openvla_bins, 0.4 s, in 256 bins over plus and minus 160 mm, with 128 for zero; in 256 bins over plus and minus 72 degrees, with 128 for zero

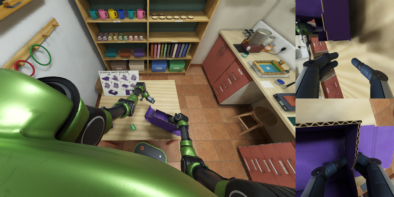R 252 271 996, 18 57 80, 89 26 -38, 0, tips 0 -2 140, 12 11 143, -12 12 144. L 46 38 1050, 65 68 35, -49 1 87, 32, tips 0 25 145, 12 -24 147, -12 -24 147. Base. Camera 1812, 0 -50 -86

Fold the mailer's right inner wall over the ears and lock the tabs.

128 128 128 128 128 128 0 128 128 128 128 128 128 128 128 128 86 154 122 107 114 123 65 128 128 128 128 128 128 128 128 128 128 128 128
